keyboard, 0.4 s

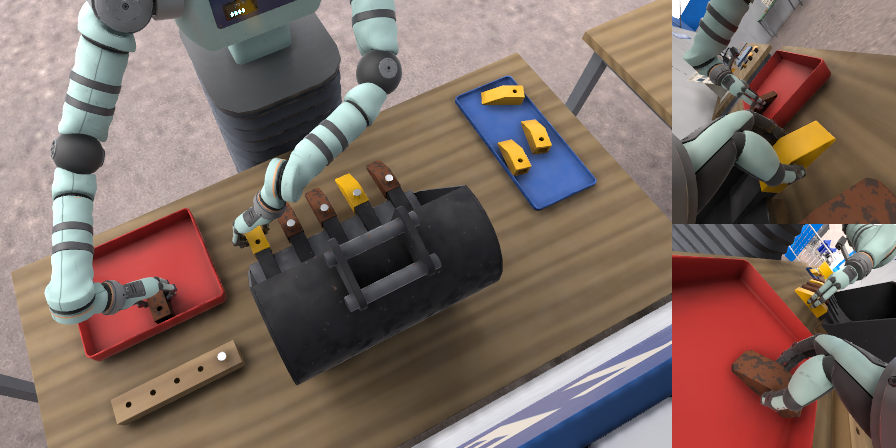R -429 1017 330, 0 100 0, 89 0 45, 38, tips 13 12 105, 20 63 106, 6 63 105. L -223 986 460, 1 100 0, 90 -1 44, 33, tips 13 -16 105, 18 -61 105, 3 -61 106. Base. Camera 1051, -4 90 44, 100 4 0

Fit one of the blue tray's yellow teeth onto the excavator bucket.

R> r56 z12 thumb 0 -3 0 index 0 8 0 middle 0 7 0 L> d1 f1 s1 x15
